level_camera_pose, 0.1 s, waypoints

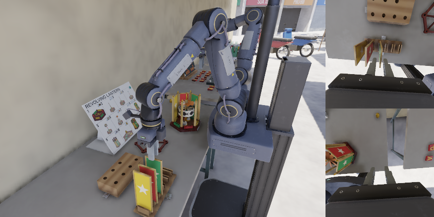R 273 312 1351, 0 100 1, 43 -1 90, 28. L -43 428 525, 0 100 0, 43 -1 90, 19. Base. Camera 1460, -1 43 90, 100 2 0
R568578588500600501543499590028 L489607381500600500543499590019 B500500500

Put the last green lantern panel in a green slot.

L489609381500600500543500590019 B501500500
